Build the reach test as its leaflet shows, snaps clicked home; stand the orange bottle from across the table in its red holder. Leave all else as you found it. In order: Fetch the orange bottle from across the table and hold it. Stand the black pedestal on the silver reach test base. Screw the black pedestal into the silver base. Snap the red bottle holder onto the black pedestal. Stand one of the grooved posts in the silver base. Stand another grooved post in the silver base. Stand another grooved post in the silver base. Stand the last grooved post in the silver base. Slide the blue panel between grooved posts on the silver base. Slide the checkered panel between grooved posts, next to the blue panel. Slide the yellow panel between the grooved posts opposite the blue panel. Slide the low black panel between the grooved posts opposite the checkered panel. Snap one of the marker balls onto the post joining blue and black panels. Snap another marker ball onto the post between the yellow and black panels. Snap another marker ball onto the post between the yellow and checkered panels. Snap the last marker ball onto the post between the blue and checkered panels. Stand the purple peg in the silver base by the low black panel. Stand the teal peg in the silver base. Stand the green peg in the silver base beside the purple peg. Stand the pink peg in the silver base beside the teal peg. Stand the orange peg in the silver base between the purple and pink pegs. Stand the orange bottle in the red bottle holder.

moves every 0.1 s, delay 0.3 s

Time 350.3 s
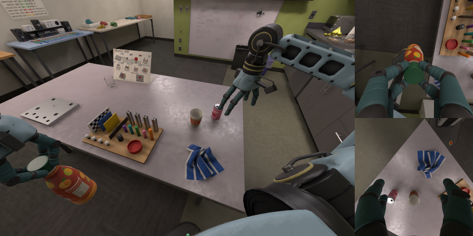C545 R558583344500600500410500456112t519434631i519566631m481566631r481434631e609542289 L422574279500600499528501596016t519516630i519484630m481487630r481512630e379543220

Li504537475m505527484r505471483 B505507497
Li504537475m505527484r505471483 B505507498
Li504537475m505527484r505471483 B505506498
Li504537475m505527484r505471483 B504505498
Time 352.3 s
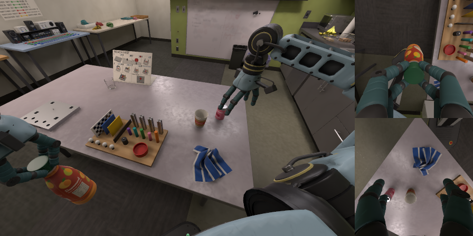C545 R557583344500600500410500456112t519434631i519566631m481566631r481434631e609542288 L422574279500600499528501596016t519516630i519484630m481487630r481512630e379543220

Li504537475m505527484r505471483 B506508497
Li504537475m505527484r505471483 B506507497
Li504537475m505527484r505471483 B506507497
Li504537475m505527484r505471483 B505506497
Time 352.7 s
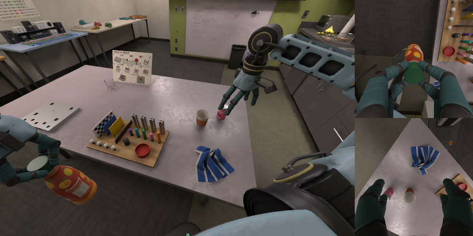C545 R558583344500600500410500456112t519434631i519566631m481566631r481434631e609542288 L422574279500600499528501596016t519516630i519484630m481487630r481512630e379543220

Li504537475m505527484r505471483 B504505498
Li504537475m505527484r505471483 B503504498
Li504537475m505527484r505471483 B502503499
Li504537475m505527484r505471483 B501502499
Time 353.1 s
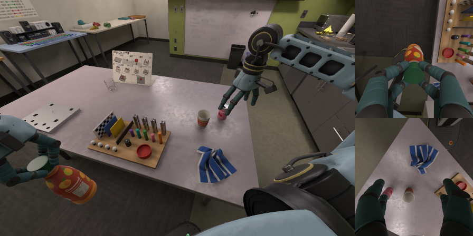C545 R558583344500600500410500456112t519434631i519566631m481566631r481434631e609542288 L422574279500600499528501596016t519516630i519484630m481487630r481512630e380543220

Li504537475m505527484r505471483
Li504537475m505527484r505471483 B501501499
Li504537475m505527484r505471483 B501502499
Li504537475m505527484r505471483 B502503499
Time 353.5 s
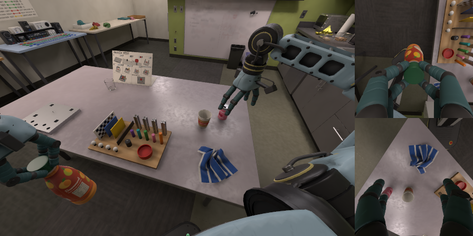C545 R558583344500600500410500456112t519434631i519566631m481566631r481434631e609542289 L422574279500600499528501596016t519516630i519484630m481487630r481512630e379543220

Li504537475m505527484r505471483 B503504499
Li504537475m505527484r505471483 B505506498
Li504537475m505527484r505471483 B505507497
Li504537475m505527484r505471483 B506508496
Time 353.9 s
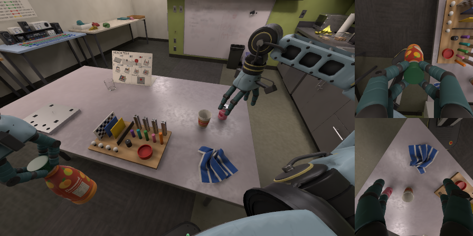C545 R557583344500600500410500456112t519434631i519566631m481566631r481434631e609542289 L422574279500600499528501596016t519516630i519484630m481487630r481512630e379543220

Li504537475m505527484r505471483 B507509496
Li504537475m505527484r505471483 B508510496
Li504537475m505527484r505471483 B508510496
Li504537475m505527484r505471483 B508511495
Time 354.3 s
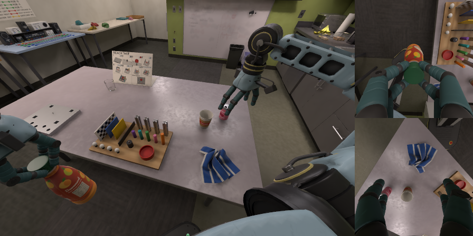C545 R557583344500600500410500456112t519434631i519566631m481566631r481434631e609542289 L422574279500600499528501596016t519516630i519484630m481487630r481512630e379543220

Li504537475m505527484r505471483 B509512495
Li504537475m505527484r505471483 B510513494
Li504537475m505527484r505471483 B510514494
Li504537475m505527484r505471483 B510514494
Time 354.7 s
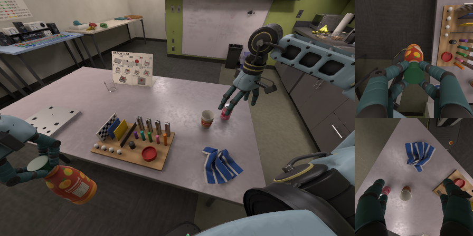C545 R557583344500600500410500456112t519434631i519566631m481566631r481434631e609542289 L422574279500600499528501596016t519516630i519484630m481487630r481512630e379543220

Li504537475m505527484r505471483 B511514494
Li504537475m505527484r505471483 B511514494
Li504537474m505527484r505471482 B511514494
Li504537475m505527484r505471483 B510514494
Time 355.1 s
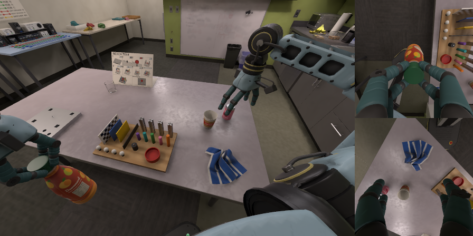C545 R558583344500600500410500456112t519434631i519566631m481566631r481434631e610542289 L422574279500600499528501596016t519516630i519484630m481487630r481512630e380543220

Li504537475m505527484r505471483 B511514494
Li504537475m505527484r505471483 B510514494
Li504537475m505527484r505471483 B510513494
Li504537474m505527484r505471482 B510513495
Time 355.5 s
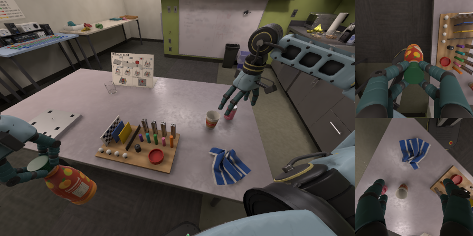C545 R558583344500600500410500456112t519434631i519566631m481566631r481434631e609542289 L422574279500600499528501596016t519516630i519484630m481487630r481512630e379543220

Li504537474m505527484r505471482 B510512495
Li504537475m505527484r505471483 B509512495
Li504537475m505527484r505471483 B508511495
Li504537475m505527484r505471483 B507510496
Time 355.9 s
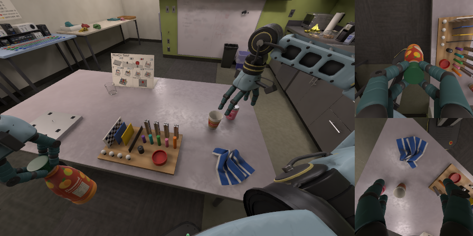C545 R558583344500600500410500456112t519434631i519566631m481566631r481434631e610542289 L422574279500600499528501596016t519516630i519484630m481487630r481512630e380543220

Li504537475m505527484r505471483 B507509496
Li504537474m505527484r505471482 B506508497
Li504537474m505527484r505471482 B505507497
Li504537475m505527484r505471483 B504506498
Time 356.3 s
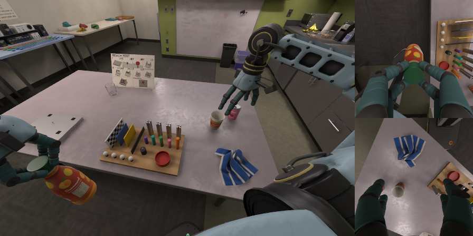C545 R558582344500600500410500456112t519434631i519566631m481566631r481434631e609542289 L422574279500600499528501596016t519516630i519484630m481487630r481512630e379543220

Li504537475m505527484r505471483 B504505498
Li504537475m505527484r505471483 B503503498
Li504537474m505527484r505471482
Li504537474m505527484r505471482
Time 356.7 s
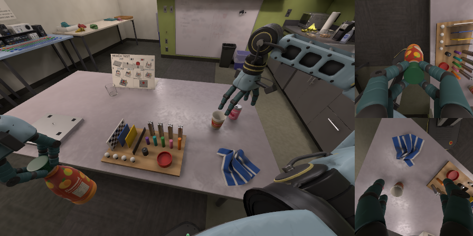C545 R558583344500600500410500456112t519434631i519566631m481566631r481434631e609542288 L422574279500600499528501596016t519516630i519484630m481487630r481512630e380543220

Li504537475m505527484r505471483
Li504537475m505527484r505471483
Li504537475m505527484r505471483
Li504537474m505527484r505471482
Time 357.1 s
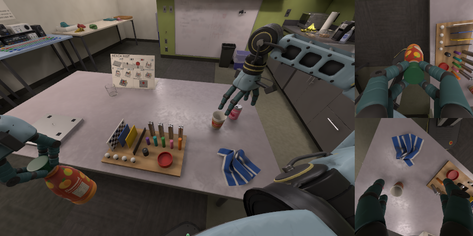C545 R558583344500600500410500456112t519434631i519566631m481566631r481434631e609542288 L422574279500600499528501596016t519516630i519484630m481487630r481512630e379543220

Li504537474m505527484r505471482
Li504537475m505527484r505471483
Li504537475m505527484r505471483
Li504537475m505527484r505471483
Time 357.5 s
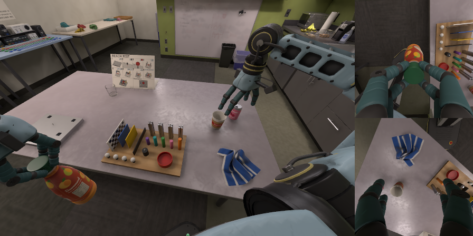C545 R558583344500600500410500456112t519434631i519566631m481566631r481434631e609542289 L422574279500600499528501596016t519516630i519484630m481487630r481512630e379543220

Li504537474m505527484r505471482
Li504537474m505527484r505471482
Li504537475m505527484r505471483
Li504537475m505527484r505471483
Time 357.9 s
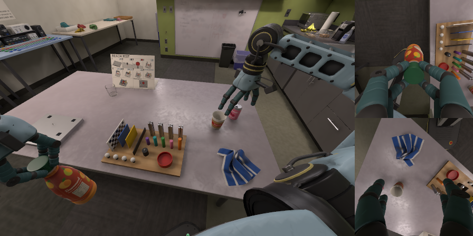C545 R558583344500600500410500456112t519434631i519566631m481566631r481434631e609542289 L422574279500600499528501596016t519516630i519484630m481487630r481512630e379543220

Li504537475m505527484r505471483
Li504537475m505527484r505471482
Li504537475m505527484r505471482
Li504537475m505527484r505471483 B501502499
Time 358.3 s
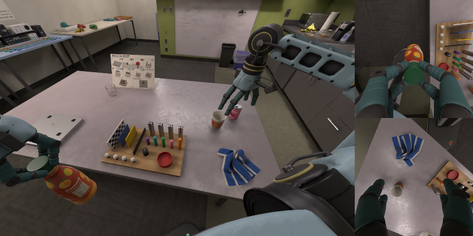C545 R558583344500600500410500456112t519434631i519566631m481566631r481434631e609542289 L422574279500600499528501596016t519516630i519484630m481487630r481512630e379543220

Li504537475m505527484r505471483 B502503499
Li504537475m505527484r505471483 B504504499
Li504537475m505527484r505471482 B504505499
Li504537475m505527484r505471482 B505506498
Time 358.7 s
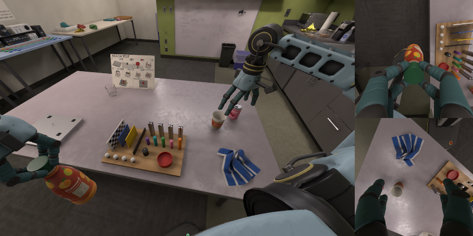C545 R557583344500600500410500456112t519434631i519566631m481566631r481434631e608542289 L422574279500600499528501596016t519516630i519484630m481487630r481512630e379543220

Li504537475m505527484r505471483 B505507497
Li504537475m505527484r505471483 B506508497
Li504537475m505527484r505471482 B506508497
Li504537475m505527484r505471482 B507508498
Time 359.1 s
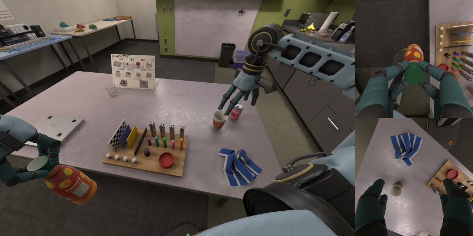C545 R558583344500600500410500456112t519434631i519566631m481566631r481434631e609542288 L422574279500600499528501596016t519516630i519484630m481487630r481512630e380543220

Li504537475m505527484r505471483 B507508498
Li504537475m505527484r505471483 B507509497
Li504537475m505527484r505471482 B506508497
Li504537475m505527484r505471482 B506508497
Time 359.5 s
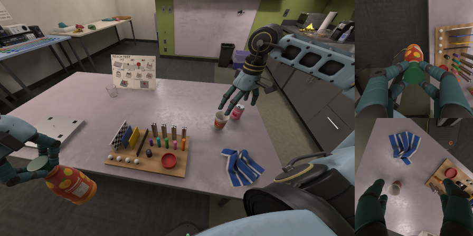C545 R557583344500600500410500456112t519434631i519566631m481566631r481434631e609542289 L422574279500600499528501596016t519516630i519484630m481487630r481512630e380543220

Li504537475m505527484r505471483 B506507498
Li504537475m505527484r505471483 B505507498
Li504537475m505527484r505471482 B504505498
Li504537475m505527484r505471482 B504504498
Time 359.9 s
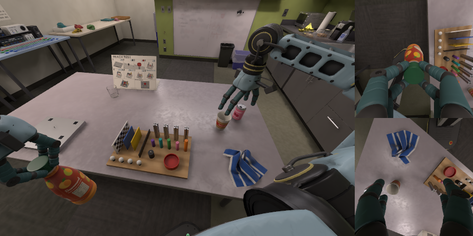C545 R558582344500600500410500456112t519434631i519566631m481566631r481434631e609542289 L422574279500600499528501596016t519516630i519484630m481487630r481512630e379543220

Li504537475m505527484r505471482 B503504499
Li504537475m505527484r505471483
Li504537475m505527484r505471483
Li504537475m505527484r505471482 B501501500
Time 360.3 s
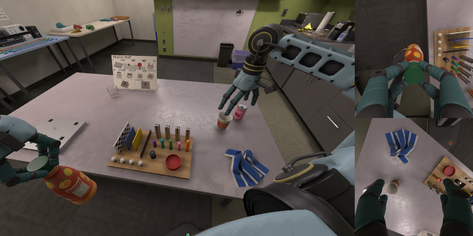C545 R558583344500600500410500456112t519434631i519566631m481566631r481434631e609542288 L422574279500600499528501596016t519516630i519484630m481487630r481512630e379543220

Li504537475m505527484r505471482
Li504537475m505527484r505471482 B502502499
Li504537475m505527484r505471483 B503504498
Li504537475m505527484r505471483 B504505498
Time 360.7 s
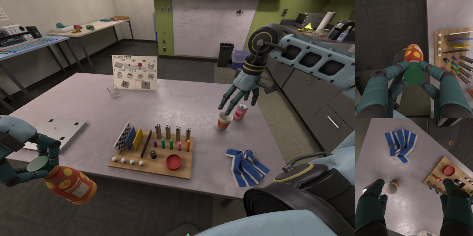C545 R557582344500600500410500456112t519434631i519566631m481566631r481434631e609542289 L422574279500600499528501596016t519516630i519484630m481487630r481512630e379543220

Li504537475m505527484r505471482 B505506498
Li504537475m505527484r505471482 B506507498
Li504537475m505527484r505471482 B506508497
Li504537475m505527484r505471483 B506508497
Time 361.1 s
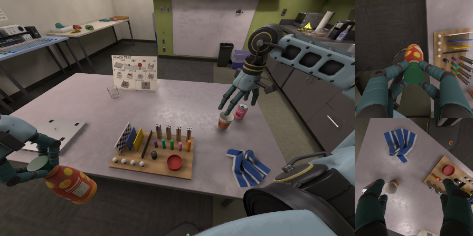C545 R558583344500600500410500456112t519434631i519566631m481566631r481434631e609542288 L422574279500600499528501596016t519516630i519484630m481487630r481512630e380543220

Li504537475m505527484r505471483 B506508497
Li504537475m505527484r505471482 B507508498
Li504537475m505527484r505471482 B507508498
Li504537475m505527484r505471482 B506508497
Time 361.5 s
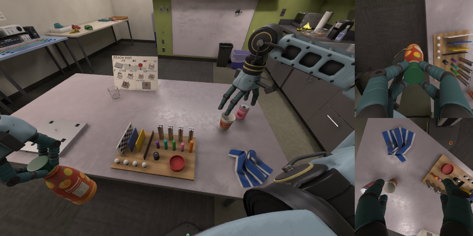C545 R558583344500600500410500456112t519434631i519566631m481566631r481434631e609542288 L422574279500600499528501596016t519516630i519484630m481487630r481512630e380543220

Li504537475m505527484r505471483 B506508497
Li504537475m505527484r505471483 B505507498
Li504537475m505527484r505471482 B505506498
Li504537475m505527484r505471482 B504505498
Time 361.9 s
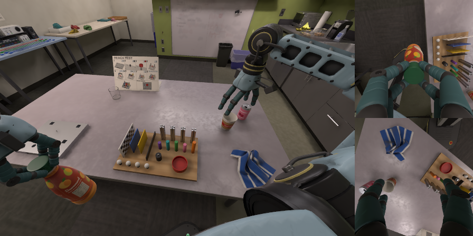C545 R558583344500600499410500456112t519434631i519566631m481566631r481434631e609542288 L422574279500600499528501596016t519516630i519484630m481487630r481512630e380543220

Li504537475m505527484r505471482 B503504499
Li504537475m505527484r505471483 B502502500
Li504537475m505527484r505471483
Li504537475m505527484r505471482 B501501499
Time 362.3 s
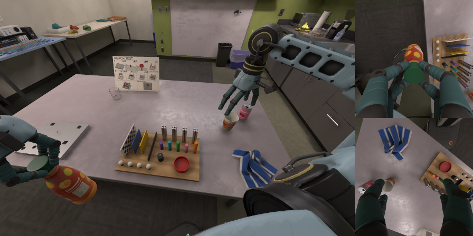C545 R558583344500600500410500456112t519434631i519566631m481566631r481434631e609542289 L422574279500600499528501596016t519516630i519484630m481487630r481512630e380543220

Li504537475m505527484r505471482
Li504537475m505527484r505471482 B502503499
Li504537475m505527484r505471483 B503504499
Li504537475m505527484r505471483 B504505498
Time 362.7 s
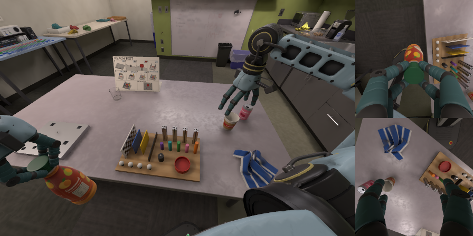C545 R557583344500600500410500456112t519434631i519566631m481566631r481434631e609542289 L422574279500600499528501596016t519516630i519484630m481487630r481512630e379543220

Li504537475m505527484r505471482 B504506498
Li504537475m505527484r505471482 B505507498
Li504537475m505527484r505471482 B506507498
Li504537475m505527484r505471482 B506507498
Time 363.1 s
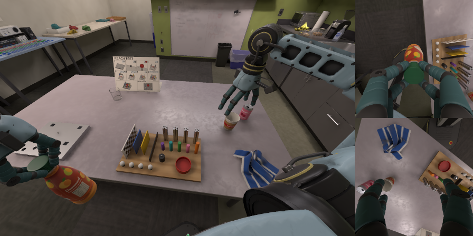C545 R558583344500600500410500456112t519434631i519566631m481566631r481434631e609542289 L422574279500600499528501596016t519516630i519484630m481487630r481512630e380543220

Li504537475m505527484r505471482 B506508497
Li504537475m505527484r505471482 B507509497
Li504537475m505527484r505471482 B507509497
Li504537475m505527484r505471483 B506508498
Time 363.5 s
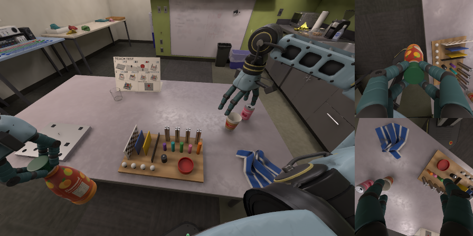C545 R558583344500600500410500456112t519434631i519566631m481566631r481434631e609542289 L422574279500600499528501596016t519516630i519484630m481487630r481512630e380543220

Li504537475m505527484r505471482 B506507498
Li504537475m505527484r505471482 B506507498
Li504537475m505527484r505471482 B505507497
Li504537475m505527484r505471482 B504506498
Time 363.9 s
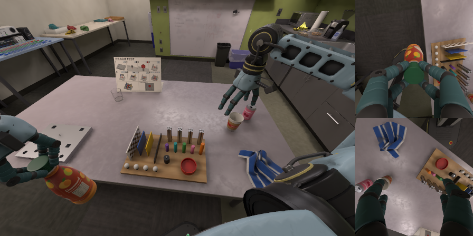C545 R558582344500600500410500456112t519434631i519566631m481566631r481434631e610542288 L422574279500600499528501596016t519516630i519484630m481487630r481512630e380543220

Li504537475m505527484r505471482 B504504498
Li504537475m505527484r505471483 B503503499
Li504537475m505527484r505471482
Li504537475m505527484r505471482 B500501500
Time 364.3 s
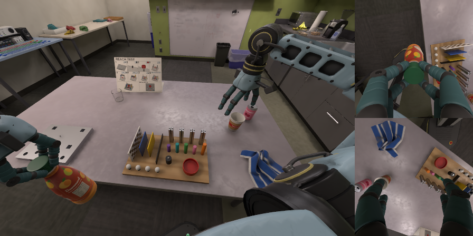C545 R558583344500600500410500456112t519434631i519566631m481566631r481434631e609542288 L422574279500600499528501596016t519516630i519484630m481487630r481512630e380543220

Li504537475m505527484r505471482 B501501500
Li504537475m505527484r505471482 B501502499
Li504537475m505527484r505471482 B502503499
Li504537475m505527484r505471482 B503504499
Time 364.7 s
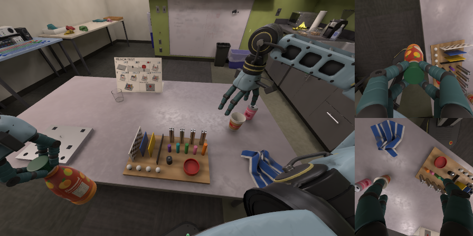C545 R558583344500600500410500456112t519434631i519566631m481566631r481434631e609542288 L422574279500600499528501596016t519516630i519484630m481487630r481512630e379543220

Li504537475m505527484r505471482 B505505498
Li504537475m505527484r505471482 B505506498
Li504537475m505527484r505471482 B505507498
Li504537475m505527484r505471483 B506508498
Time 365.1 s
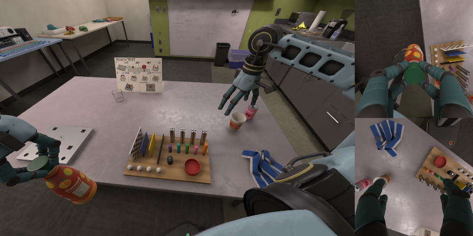C545 R557583344500600500410500456112t519434631i519566631m481566631r481434631e609542289 L422574279500600499528501596016t519516630i519484630m481487630r481512630e379543220

Li504537475m505527484r505471482 B507508497
Li504537475m505527484r505471482 B507508497
Li504537475m505527484r505471482 B506508497
Li504537475m505527484r505471482 B506508497
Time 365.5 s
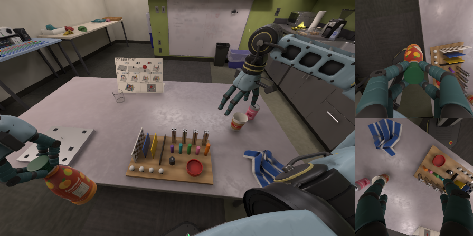C545 R557583344500600500410500456112t519434631i519566631m481566631r481434631e609542289 L422574279500600499528501596016t519516630i519484630m481487630r481512630e380543220

Li504537475m505527484r505471482 B506508497
Li504537475m505527484r505471482 B506508498
Li504537475m505527484r505471482 B506507498
Li504537475m505527484r505471482 B505506498
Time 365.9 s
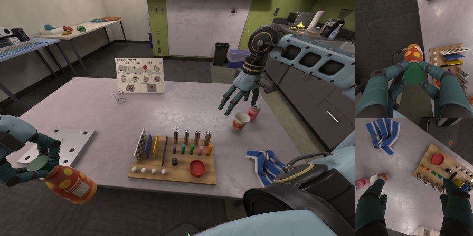C545 R558583344500600500410500456112t519434631i519566631m481566631r481434631e609542288 L422574279500600499528501596016t519516630i519484630m481487630r481512630e380543220

Li504537475m505527484r505471482 B504505498
Li504537475m505527484r505471482 B503504499
Li504537475m505527484r505471482 B502503499
Li504537475m505527484r505471482 B501502499
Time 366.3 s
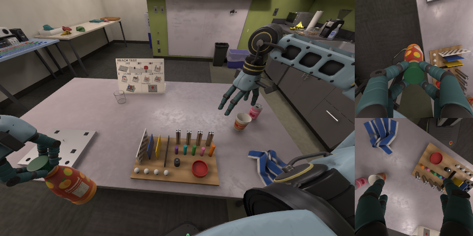C545 R558583344500600500410500456112t519434631i519566631m481566631r481434631e609542288 L422574279500600499528501596016t519516630i519484630m481487630r481512630e380543220

Li504537475m505527484r505471482
Li504537475m505527484r505471482 B501501500
Li504537475m505527484r505471482 B502502500
Li504537475m505527484r505471482 B503503499
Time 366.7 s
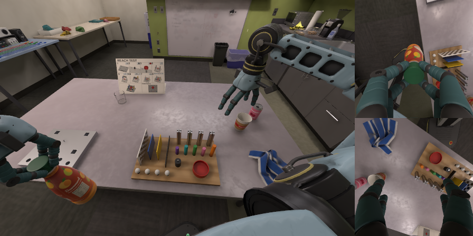C545 R558582344500600500410500456112t519434631i519566631m481566631r481434631e609542289 L422574279500600499528501596016t519516630i519484630m481487630r481512630e379543220

Li504537475m505527484r505471482 B503504498
Li504537475m505527484r505471482 B504506498
Li504537475m505527484r505471482 B505507498
Li504537475m505527484r505471483 B506507498
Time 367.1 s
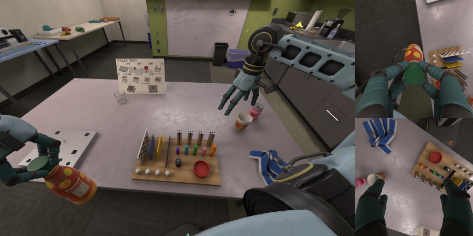C545 R557583344500600500410500456112t519434631i519566631m481566631r481434631e609542289 L422574279500600499528501596016t519516630i519484630m481487630r481512630e379543220

Li504537475m505527484r505471482 B506508497
Li504537475m505527484r505471482 B507508497
Li504537475m505527484r505471482 B507508497
Li504537475m505527484r505471482 B507508498
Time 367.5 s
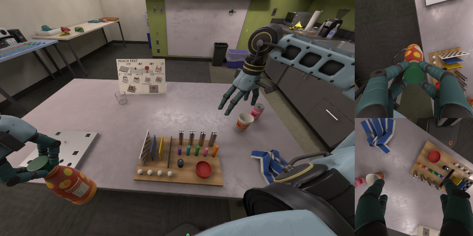C545 R558582344500600500410500456112t519434631i519566631m481566631r481434631e609542289 L422574279500600499528501596016t519516630i519484630m481487630r481512630e380543220

Li504537475m505527484r505471482 B506509498
Li504537475m505527484r505471482 B506508497
Li504537475m505527484r505471482 B506507497
Li504537475m505527484r505471482 B505507498
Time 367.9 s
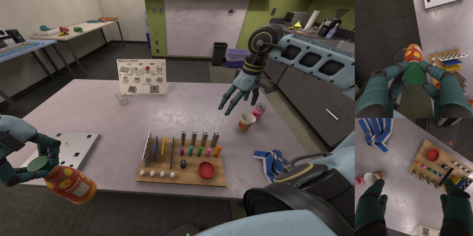C545 R558583344500600500410500456112t519434631i519566631m481566631r481434631e609542288 L422574279500600499528501596016t519516630i519484630m481487630r481512630e380543220

Li504537475m505527484r505471482 B504506498
Li504537475m505527484r505471482 B504505498
Li504537475m505527484r505471482 B503503499
Li504537475m505527484r505471482 B502502500
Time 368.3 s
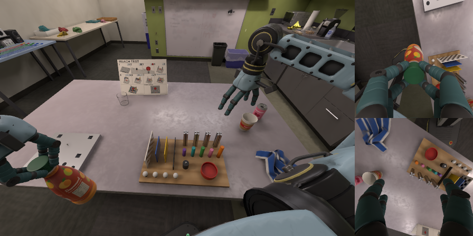C545 R558583344500600500410500456112t519434631i519566631m481566631r481434631e609542288 L422574279500600499528501596016t519516630i519484630m481487630r481512630e380543220

Li504537475m505527484r505471482
Li504537475m505527484r505471482 B501501499
Li504537475m505527484r505471482 B501502499
Li504537475m505527484r505471482 B502503499
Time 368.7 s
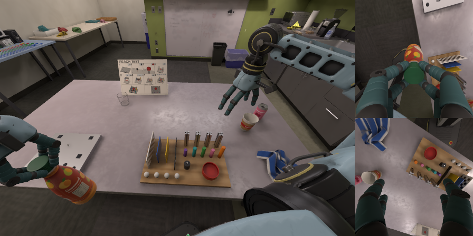C545 R558582344500600500410500456112t519434631i519566631m481566631r481434631e609542288 L422574279500600499528501596016t519516630i519484630m481487630r481512630e380543220

Li504537475m505527484r505471483 B503504499
Li504537475m505527484r505471482 B504505498
Li504537475m505527484r505471482 B504506498
Li504537475m505527484r505471482 B505506498
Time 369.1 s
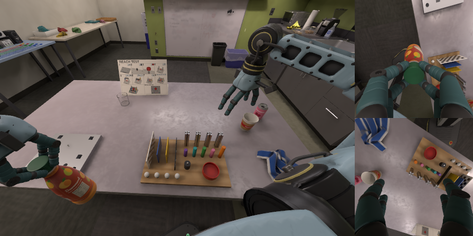C545 R557583344500600500410500456112t519434631i519566631m481566631r481434631e609542289 L422574279500600499528501596016t519516630i519484630m481487630r481512630e379543220

Li504537475m505527484r505471482 B506507498
Li504537475m505527484r505471482 B506508497
Li504537475m505527484r505471482 B506508497
Li504537475m505527484r505471482 B507508497
